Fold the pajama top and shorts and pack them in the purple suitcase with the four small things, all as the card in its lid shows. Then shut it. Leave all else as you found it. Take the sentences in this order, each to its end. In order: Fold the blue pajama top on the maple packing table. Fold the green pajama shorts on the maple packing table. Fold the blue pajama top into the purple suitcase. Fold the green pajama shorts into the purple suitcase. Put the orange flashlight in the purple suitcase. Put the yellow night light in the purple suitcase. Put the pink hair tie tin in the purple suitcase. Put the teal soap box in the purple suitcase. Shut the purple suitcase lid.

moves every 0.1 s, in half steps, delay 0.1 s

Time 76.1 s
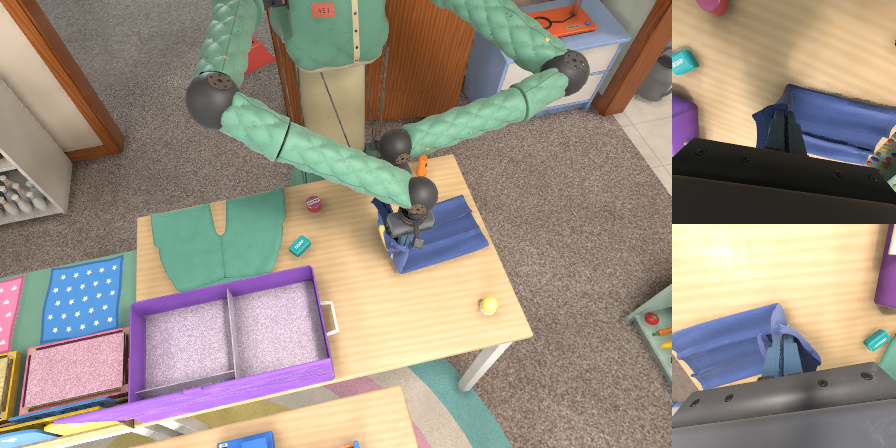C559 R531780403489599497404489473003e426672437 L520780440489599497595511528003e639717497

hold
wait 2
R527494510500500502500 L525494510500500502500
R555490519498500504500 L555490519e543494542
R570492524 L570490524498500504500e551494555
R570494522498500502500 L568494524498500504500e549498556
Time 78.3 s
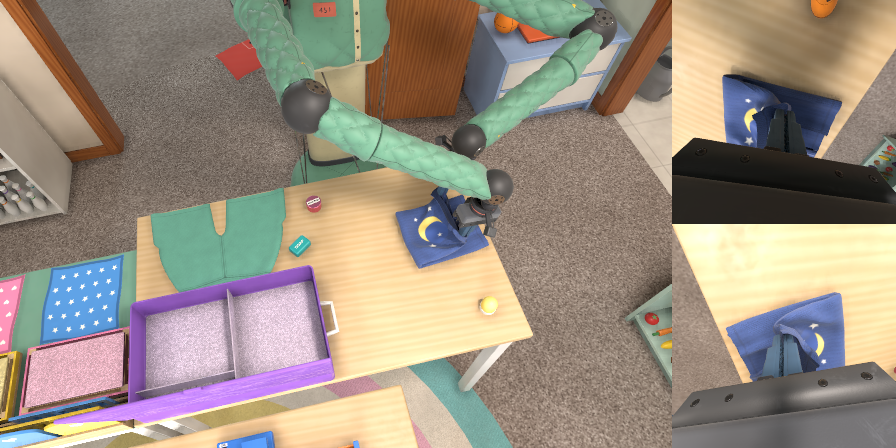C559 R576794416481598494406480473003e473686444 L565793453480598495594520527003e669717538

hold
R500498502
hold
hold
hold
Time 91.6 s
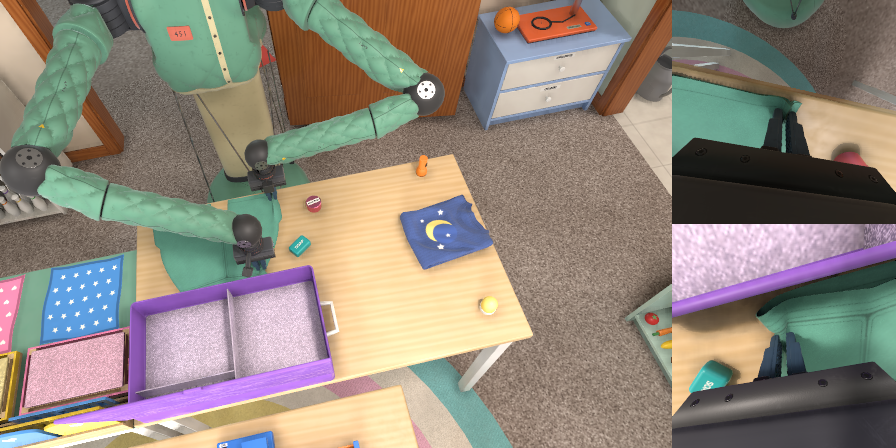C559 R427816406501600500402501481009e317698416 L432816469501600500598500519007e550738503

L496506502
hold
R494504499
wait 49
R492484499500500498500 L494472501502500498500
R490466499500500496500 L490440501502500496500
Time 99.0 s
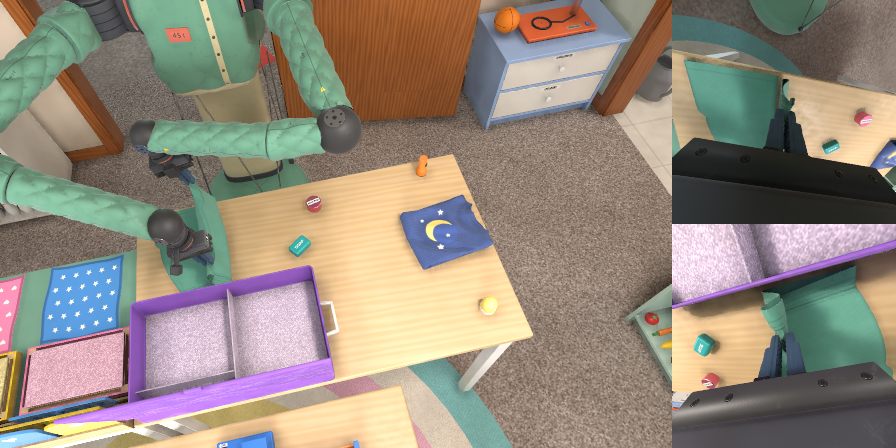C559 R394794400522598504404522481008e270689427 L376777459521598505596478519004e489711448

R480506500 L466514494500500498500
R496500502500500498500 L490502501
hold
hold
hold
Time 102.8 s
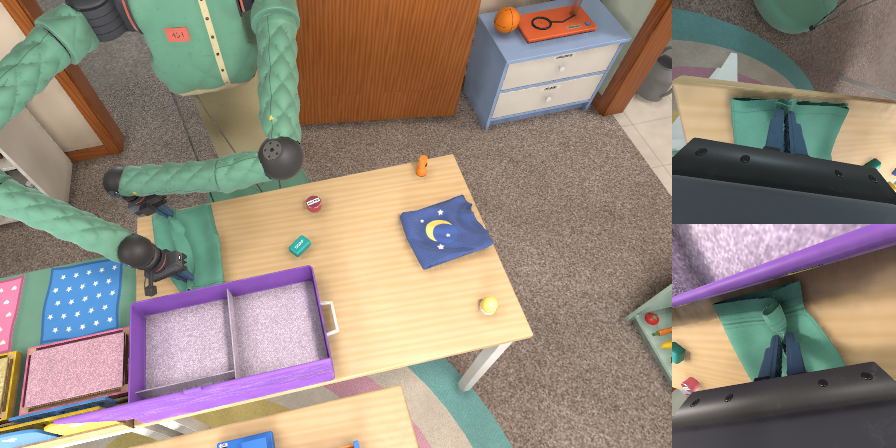C559 R375813396534594507408534482008e253702437 L350813454534594507592466517004e454730445

R494498501 L496498502498500500508
R494498501500500500518 L496498502500500500513
R492496501 L492498499
R490496499 L490498499
R492496499498500502500 L492496501500500502500
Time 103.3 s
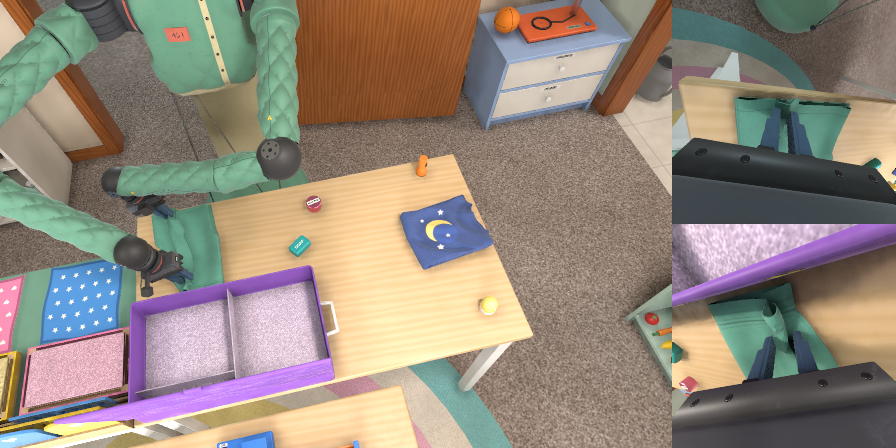C559 R373813396534594507408535482026e252702438 L349813453534594507592466518018e452731445

R494498501498500504500 L494496501500500504500
hold
hold
hold
hold
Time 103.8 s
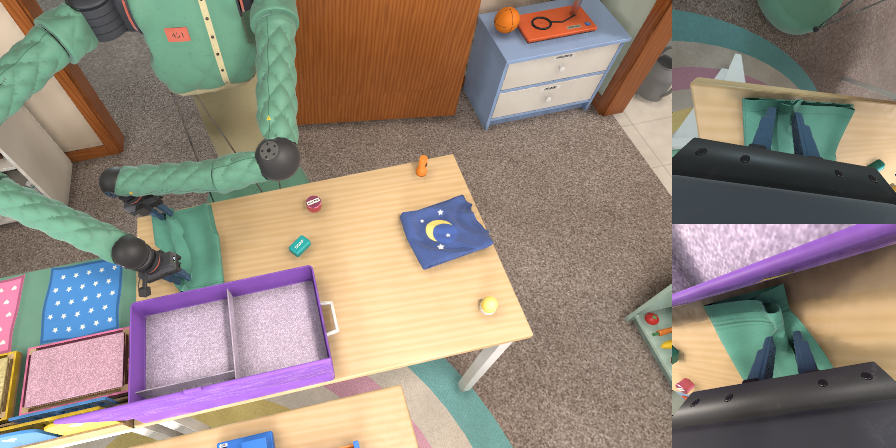C559 R371813395533594506407533482026e251702438 L347813453532594507593467518024e452731445

hold
hold
hold
L504498502
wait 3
R490496499500500504500 L490498499498500504500
R480496498499500508500e504494496 L478498498497500508500
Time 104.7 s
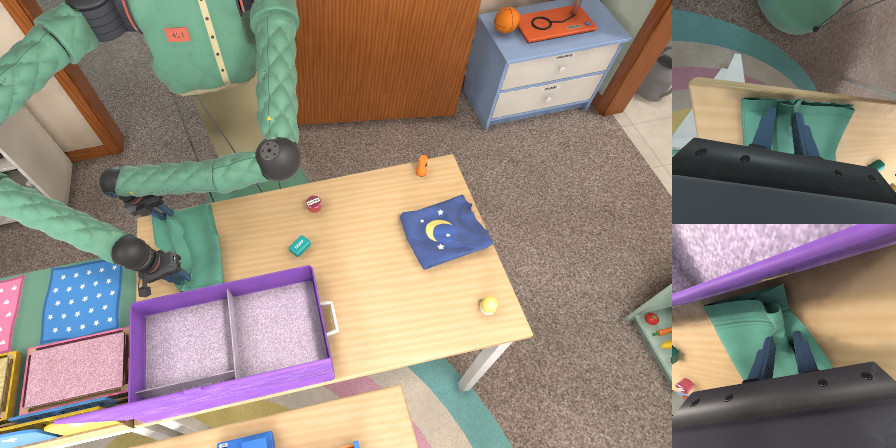C559 R371813395533594506407533482026e251702438 L347813453532594507593467518024e452731445

R474496497497500510500e504490496 L470498497499500510500
R474496497497500512500 L470498495499500512500
R474492497499500514500 L470494495497500514500
R476488497498500514500 L470490497497500514500
R476478497497500514500 L472480497497500514500
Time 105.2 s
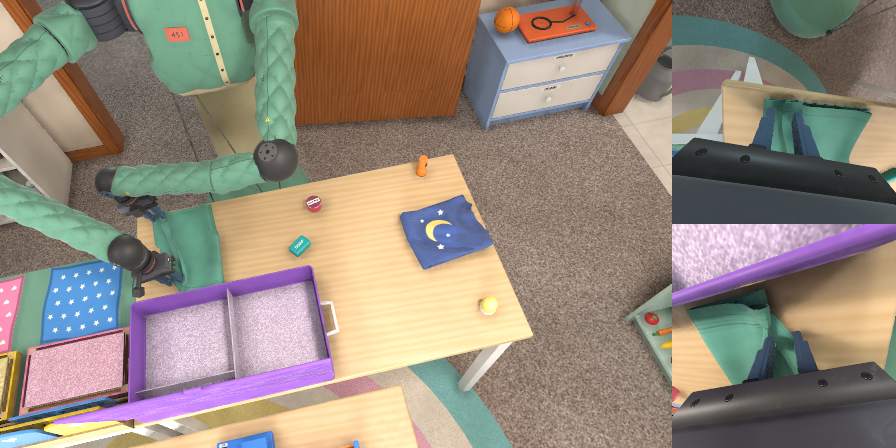C559 R364813394524597505405524482026e251698438 L340813452523597505595476518024e450733446

R476466499497500514500 L476468497497500514500
R478450502497500514500 L483450494497500512500e507484495
R481436504497500514500e500464500 L491434491497500512500e515476494
R485422508499500514500e500456500 L505424490497500514500e529474495
R489418511499500512500e500458502 L513426489498500514500e539474496
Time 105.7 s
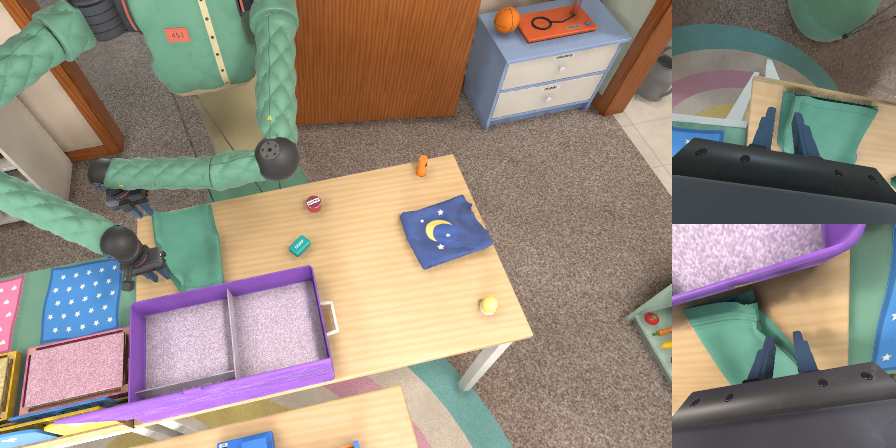C559 R358802394511599502402512481026e249690439 L334803449512599502598488519024e452730445

R495448510499500508500e502478500 L511452493499500508500
R500480504e509498495
Re507508495
L500498502
R502496504500502500503 L506496501500502500503
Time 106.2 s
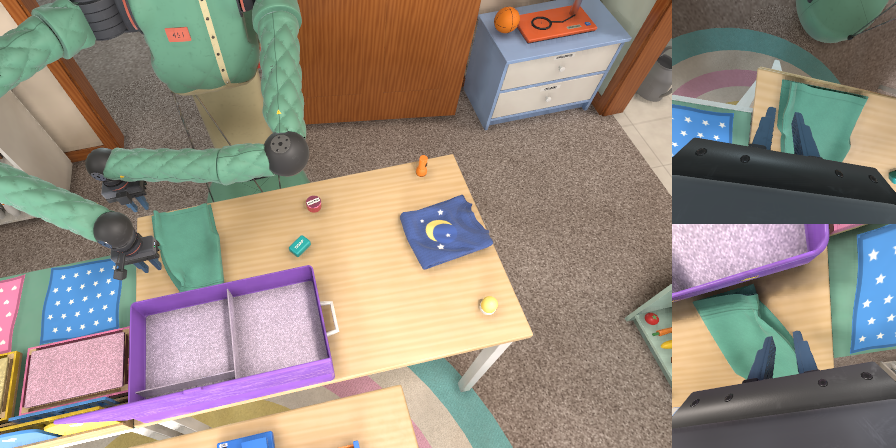C559 R356791395506600501402506481026e248683440 L336793448505600501598495519024e458725444

R501496512500514502500 L533496495500514500500
R500496520500528502500 L560498486500526502506
R502498522500532502500 L570498481500532502500
R500498522500532502505 L568498481500534502503
R498500522502534502500 L564500483502532502500e557484510
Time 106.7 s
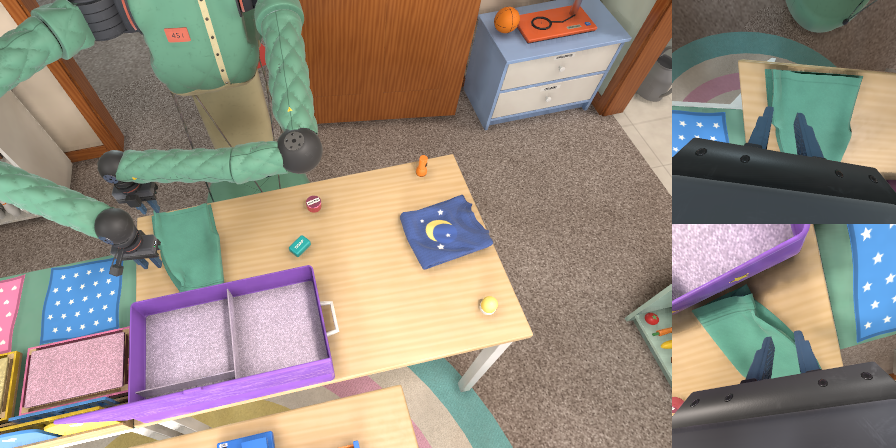C559 R356791398505600500400505498029e247683441 L346793445505600500600495502030e468723445

R498500522502534502503 L560500484502532500503
R498500522500532502500 L556500484500534500500
R497502524500532502503 L556500484500534502503
R497500524500534502500e502506498 L554500488502532502500
R497502524502534502500e504504496 L550502487502532502503
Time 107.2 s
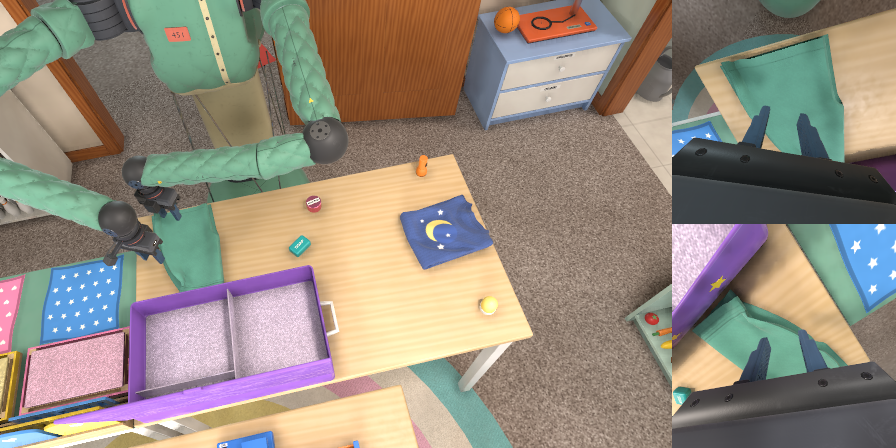C559 R355792404503600500406503533040e245684442 L363794439503600500594497467039e487718449

R498502522502532500500e502506498 L543502489500532502500
R497502524500532502505 L541502488500534500503
R497502524500532502500 L535502490500534500500
R498504522502534502503 L533502491500532502503
R499504524502534502500 L529502493500532502500e521494508
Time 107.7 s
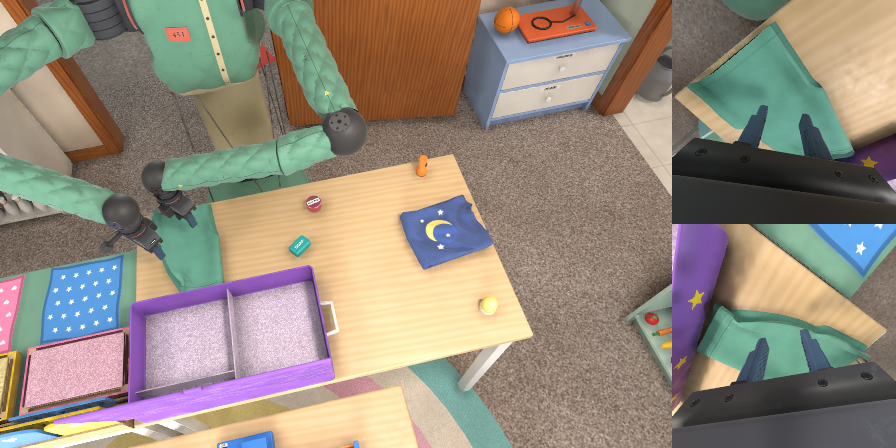C559 R354793409501600499418502558045e244685443 L374795435502600500581499442045e495715451

R501504524500532502500 L525504493500532502500e515492506
R499506524500530500500 L521506494502532500500e512492503
R498508522500528500504 L518508498502530500504
R498512522500528500500 L517510496500528500500
R499516524500528500500 L517512496498528500500
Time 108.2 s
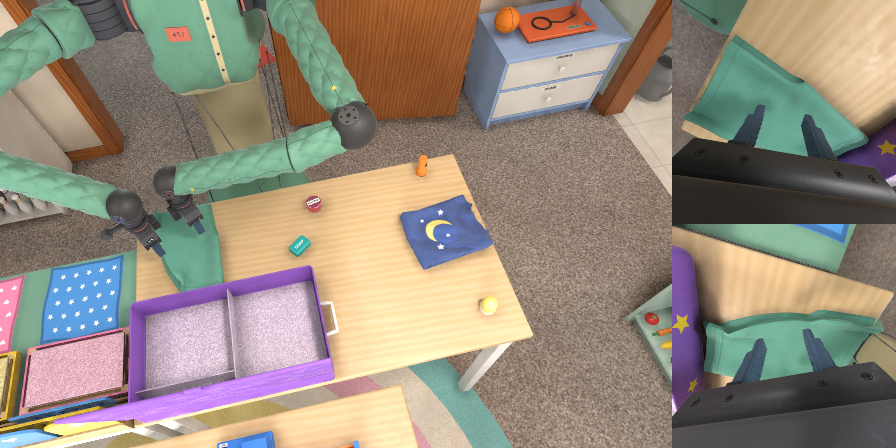C559 R353796415501600500440500580052e242687444 L380797433500600501560500420052e501712453

R499518524500530500500e507512495 L515516496500528500500
R500520522500530500504e507516495 L515520496500528500504
R500522522500528500500e502520496 L512522497500528500500
R497526524500528500500e504524496 L510522499500528500500
R497526524500528500500 L506522499500528500500
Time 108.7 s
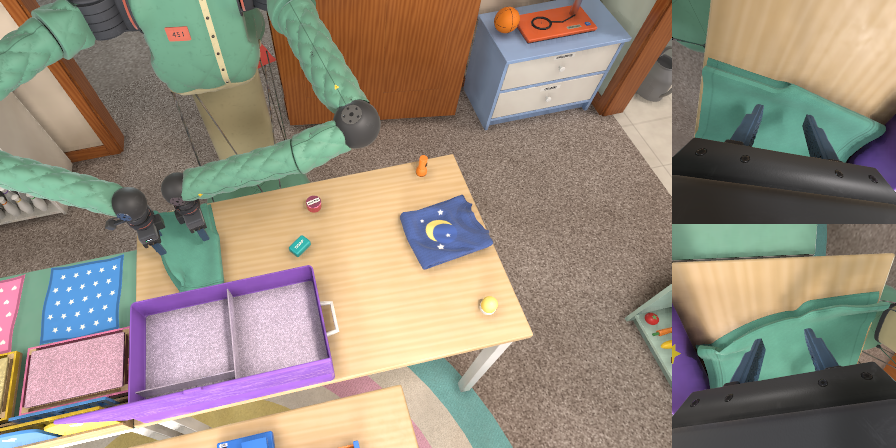C559 R353802420501600500464500593056e242691444 L384803431501600500537500407056e502713454

R498524522500526500500 L504522498500526500500
R500512514500516500500 L502512500500518500500
R501504506500506500503 L502502502498506500503
hold
hold
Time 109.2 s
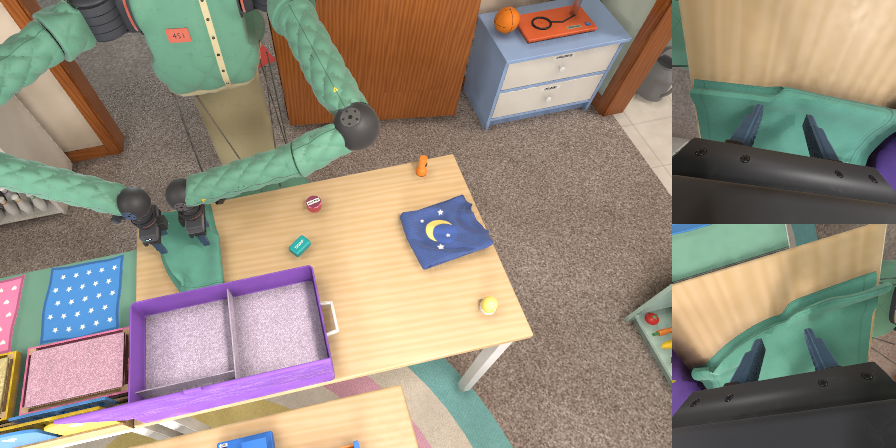C559 R352807424501600500481500598056e241695445 L384807431501600500519500402059e502714454

R502496502
hold
hold
R500510502 L502512502
R500524504e506530497 L502526502e488514499
R500528504e504540498 L502530504e490518501
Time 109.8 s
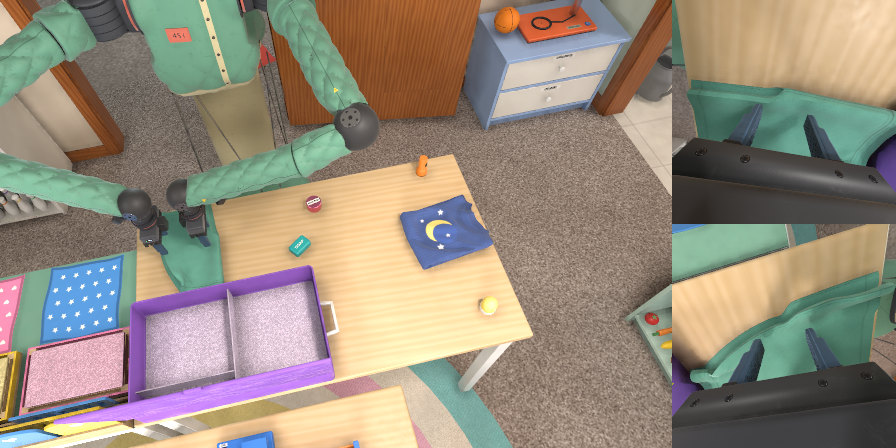C559 R352809424501600500481500598059e242696445 L385809431501600500519500402059e502715454

R500526502e504538500 L500524502e492522501
R502522502 L502522502e494522501
R502518502500500500497 L502516502500500500497e494514499
R502508502 L502508502
hold
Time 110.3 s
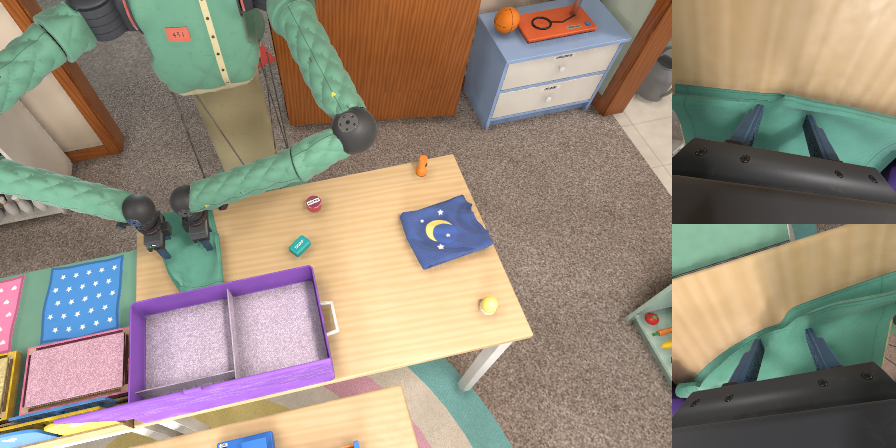C559 R352815424501600500481500598058e242703445 L384815431501600500519500402056e501718454

hold
R500502502500500500496 L502504502500500500496
hold
R502502502500500502493 L502502502500500500493
hold
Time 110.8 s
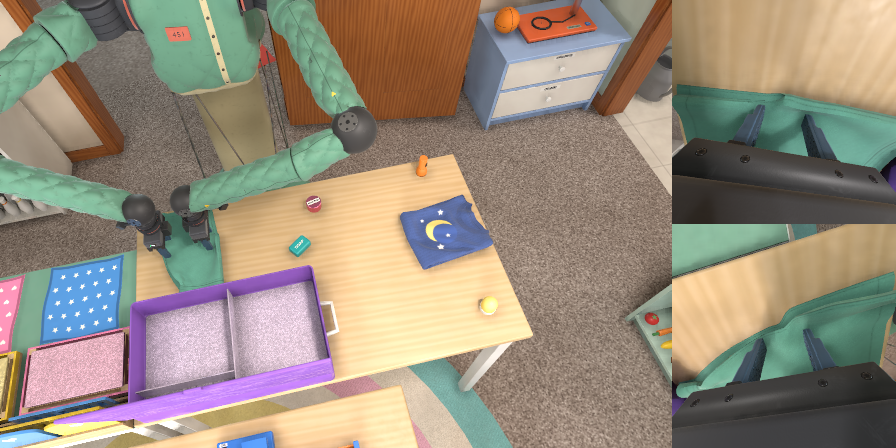C559 R352815425501600500481500598046e242703445 L384815431501600500519500402046e501718454

R500502502500500500494 L502504502500500500494
R500502502
hold
R500502502500500500494 L502504502500500500493
hold
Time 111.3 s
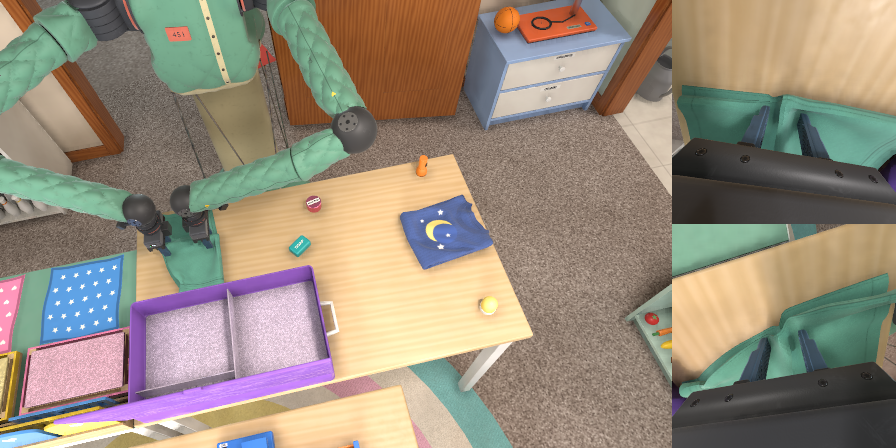C559 R352815425501600500481500598034e242703445 L384815431501600500519500402033e501718454

hold
hold
R502502502500500502493 L502504502500500500494
hold
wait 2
R500504502500500500494 L502504504500500500494
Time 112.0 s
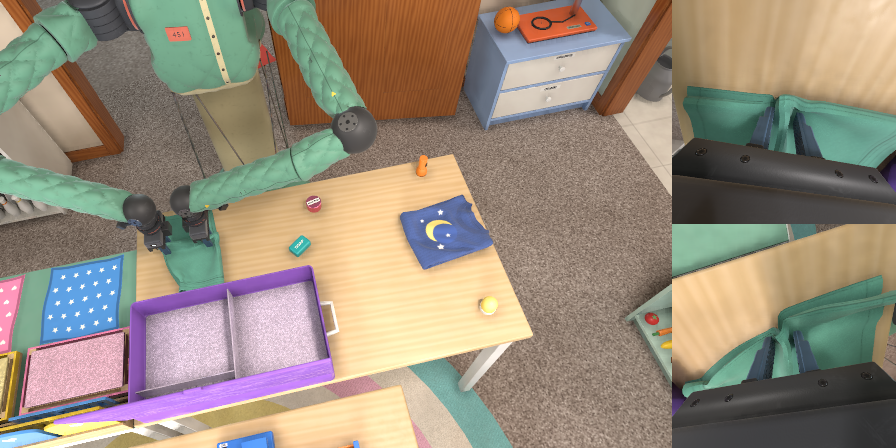C559 R352815425500600500481500598028e242703445 L384815431501600500519500402028e501718454

hold
hold
hold
R500504502500500500493 L502504502500500500493
hold
L502504504
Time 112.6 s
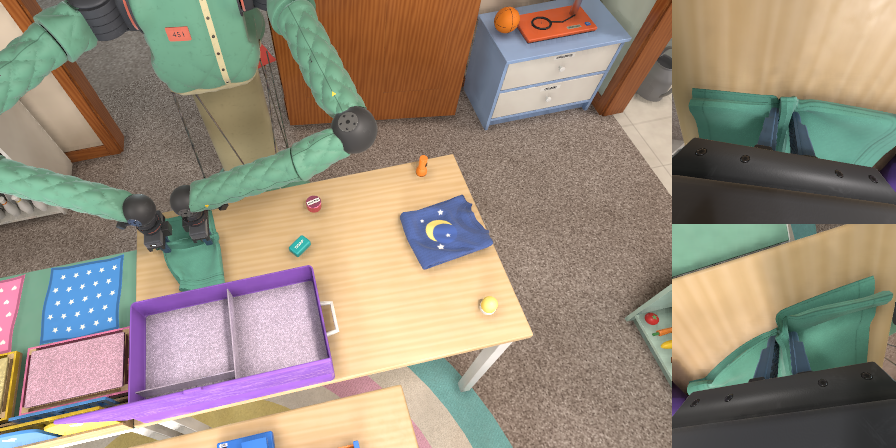C559 R352815424500600500481500598016e242703445 L384815431500600500519500402016e501718454

hold
R500504502500500500494 L502504504502500500494
hold
hold
hold
R500504504500500500494 L502504502500500500494
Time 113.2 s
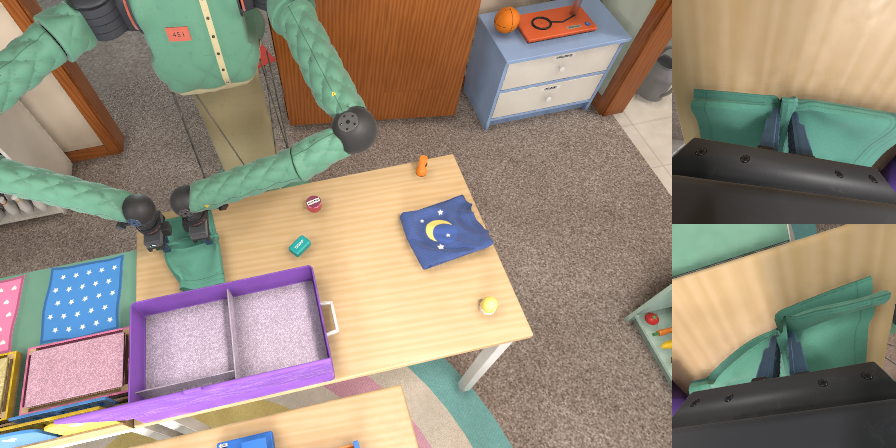C559 R352815424500600500481500598012e242703445 L384815431500600500519500402012e501718454

R500504504500500500494 L502504502500500500494
L502504504500498500495
L502504504500498500495
L502504504500500500495
hold
hold
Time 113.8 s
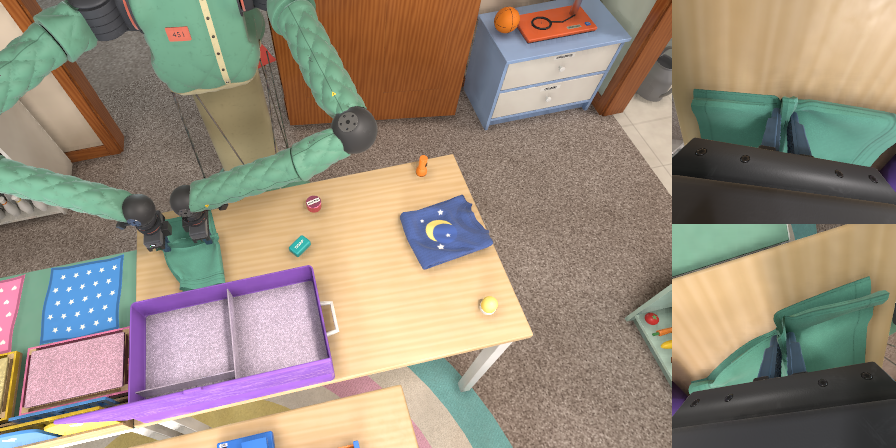C559 R352815424501600500481500598009e242703445 L384815431500600500519499402010e501718454

hold
R500496502 L502496504
R500486502 L502486504
R502476500496500500500 L502476500498500500500
R502466498492500499500 L502466498494500499500
R502460498490500499500 L504460498490500497500
R502456498488500499500 L504458496488500497500
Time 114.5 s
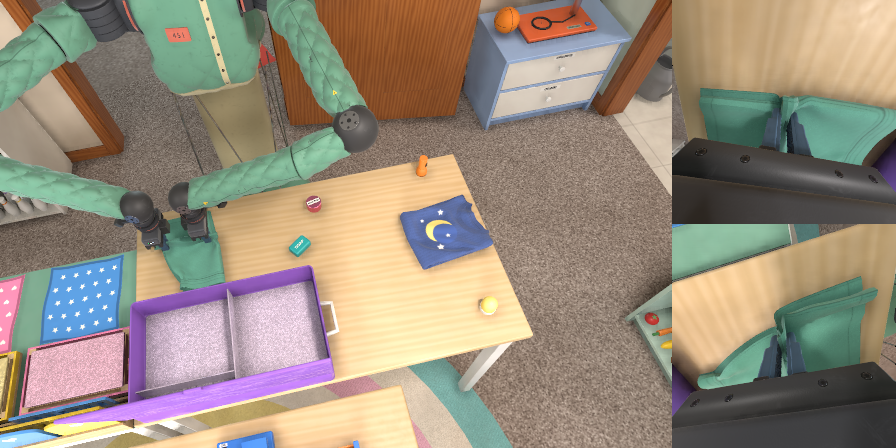C559 R352811424501600498481502598009e240701446 L384811430501600498519498402010e502716454

R503454492486500499500e491484505 L503456494486500497500
R503454488484500496500e493482505 L503454490484500496500
R503452486484500496500e493480505 L505452487484500496500
R503454486484500496500 L506454485484500498500
R506454483484502498500 L506452483484500498500e496468496
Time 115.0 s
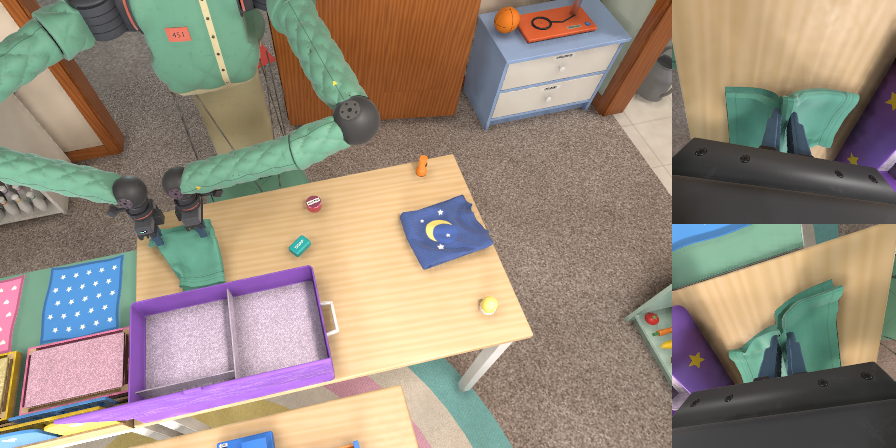C559 R353799421504599485481516597009e236696449 L385799427504599485519484403010e502707453

R506454481484500498500 L506454483484500496500e493464493
R507454477484500496500 L507454477484500496500e496470496
R505456474484500496500 L507456475484500496500
R507460473486500499500 L507460473486500497500
R507466473486500499500 L507466473486500497500
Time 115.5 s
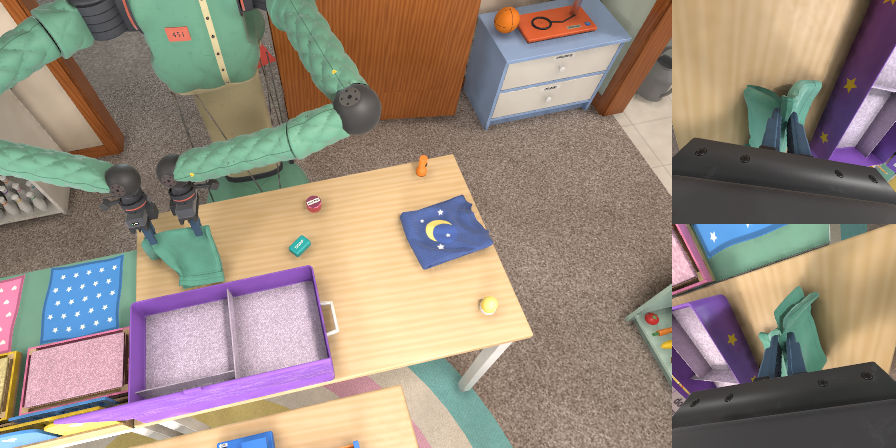C559 R354787415506595470482530594009e234692451 L386787421506595470518470407010e503698453

R507470473486500497500 L509470473488500497500
R507476477490500497500e504492496 L507476477490500499500
R504480482492500499500 L506482483490500499500
R503486488494500499500 L505488488
R503492494496502500500 L503492494496500500500
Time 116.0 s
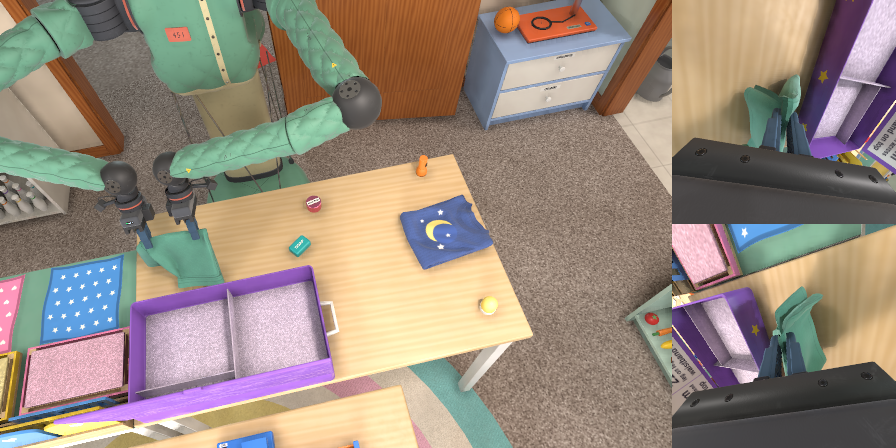C559 R355780407508592461482540590009e234690451 L388781414508592461517460410010e503693452

R502496500
hold
hold
hold
hold
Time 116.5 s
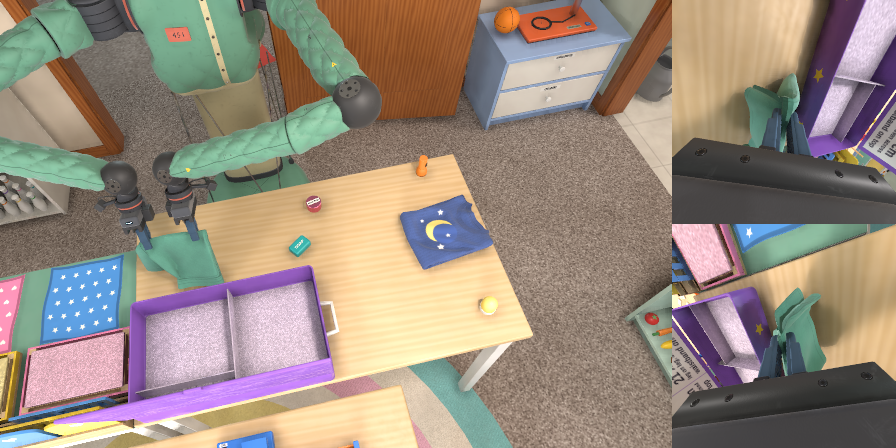C559 R356780406508591459483541590009e234690451 L388780412508591459517458411010e503693452

R502496504
L502496502
hold
hold
hold
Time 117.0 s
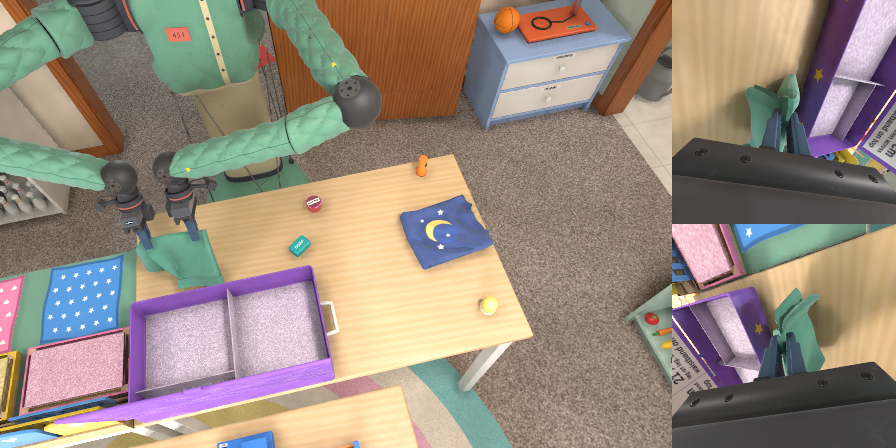C559 R356780406508591459483541590009e234690451 L388780412508591459517458411010e503693452

hold
hold
hold
hold
hold
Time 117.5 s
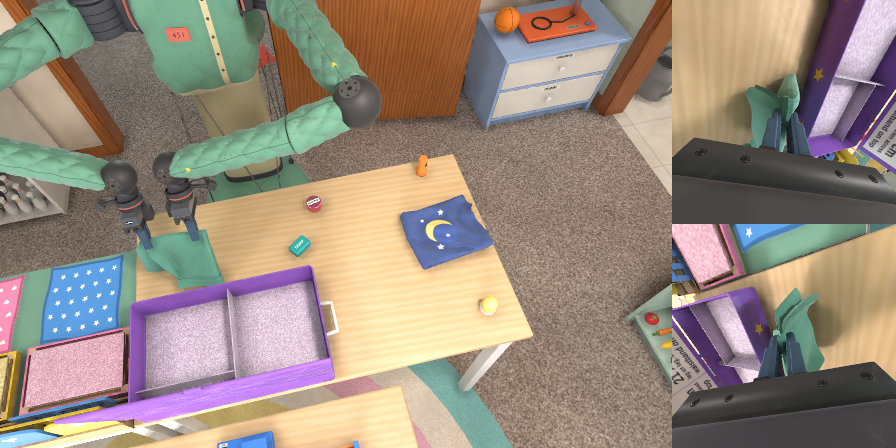C559 R356780406508591459483541590009e234690451 L388780412508591459517458411010e503693452

hold
hold
hold
hold
hold
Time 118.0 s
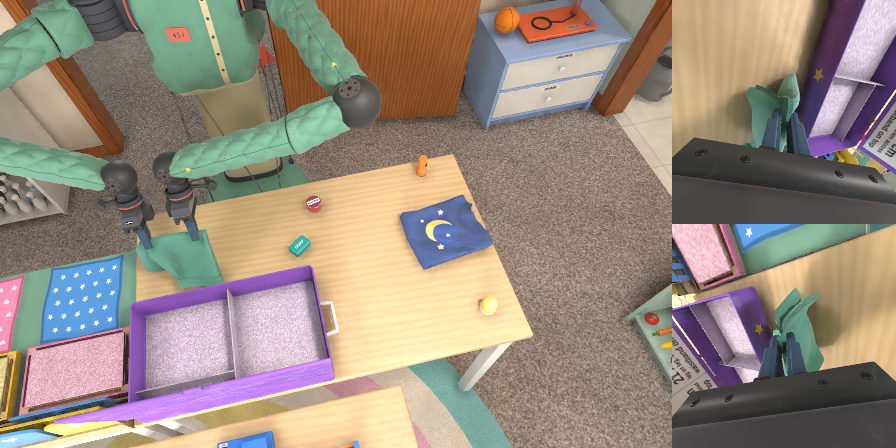C559 R356780406508591459483541590009e234690451 L388780412508591459517458411010e503693452

hold
hold
hold
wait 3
R499508510496500500500 L501508510498500500500
R498518518494500499500e491550509 L500518520496500498500e498514498
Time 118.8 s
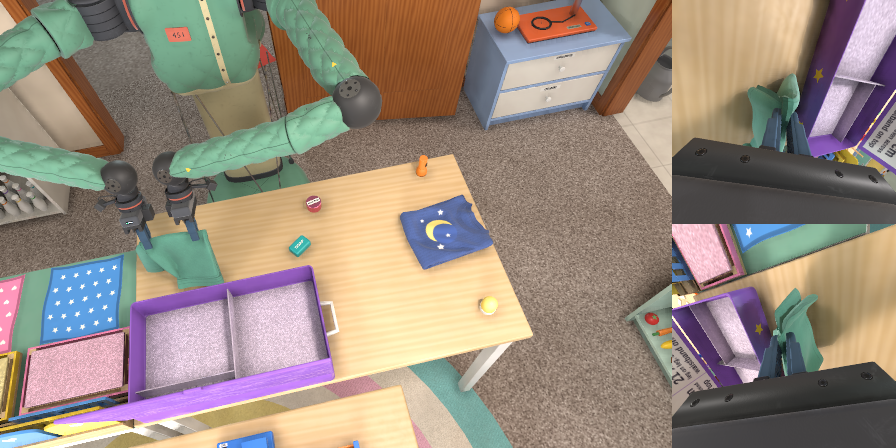C559 R356780406508591459483541590009e234690451 L388780412508591459517458411010e503693452

R497526524494500499500e484572516 L497526524494500497500e487520493
R495528526494500497500e488574519 L495528526494500499500e484520496
R495524528e488566521 L495526528496500500500
R497520532496500500500e488554519 L497520532496500500500
R496514534e490544517 L496514534
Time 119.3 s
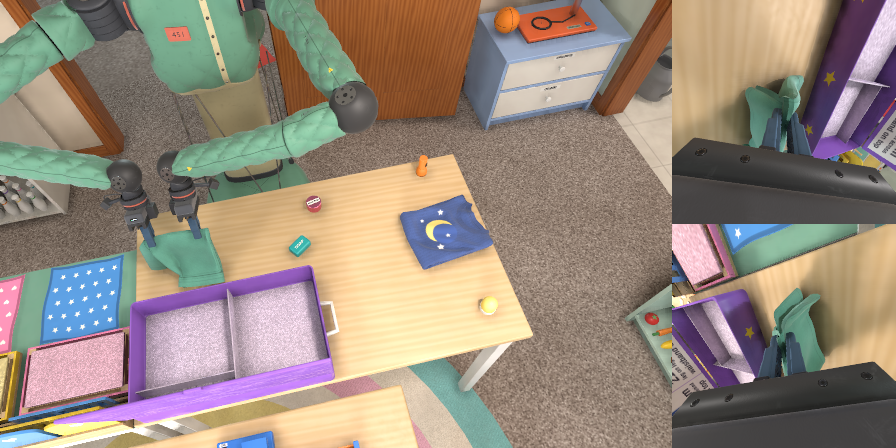C559 R354787412509589456484545588009e230706456 L387787418509589456517455412010e501697452

R496508536e488538519 L496508536
R494504540e488534521 L494506540
R492504541e487534523 L491504543
R494506540e488532521 L494504540
R494506536e490530519 L496506536
